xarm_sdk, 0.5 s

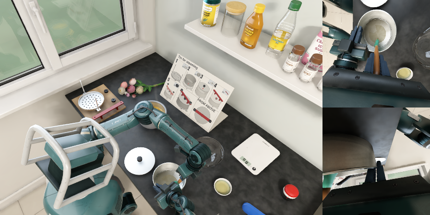R 311 0 60, -25 76 -60, -95 -30 1, 5. L 423 -42 161, -17 11 -98, 97 20 -14, 13. Base. Camera 155 -399 1091, 27 61 -75, 92 -39 1
right.set_servo_cartesian([310.8, 0.0, 60.4, 179.1, 53.2, -73.2])
right.set_gripper_position(39)
left.set_servo_cartesian([422.6, -42.2, 161.0, -171.8, -8.0, 100.7])
left.set_gripper_position(103)
base.move(0.0, 0.0, 0.0)

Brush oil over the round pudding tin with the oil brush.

right.set_servo_cartesian([310.6, 0.4, 60.3, 178.7, 53.2, -73.6])
right.set_gripper_position(3)
left.set_servo_cartesian([436.7, 31.2, 160.9, -180.0, 0.3, 101.5])
left.set_gripper_position(0)
base.move(-0.2, 0.1, 0.0)
